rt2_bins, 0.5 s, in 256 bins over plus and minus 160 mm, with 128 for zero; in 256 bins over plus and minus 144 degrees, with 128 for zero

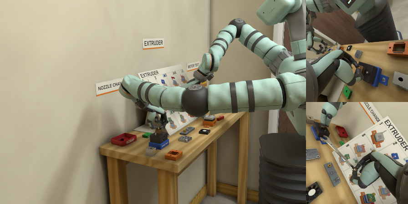R 502 -137 123, -1 0 -100, 99 10 -1, 0, tips 15 29 91, 15 49 92, 5 29 64. L 580 76 65, 0 0 -100, 73 68 0, 0, tips 14 -30 90, 15 -47 92, 6 -37 53. Base. Camera 295 1050 404, 29 -93 -22, -96 -29 -4

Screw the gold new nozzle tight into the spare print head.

0 128 128 128 128 128 128 255 128 128 128 128 128 128 128 128 128 128 129 127 128 128 163 238 128 133 129 128 124 129 128 128 128 128 128 128
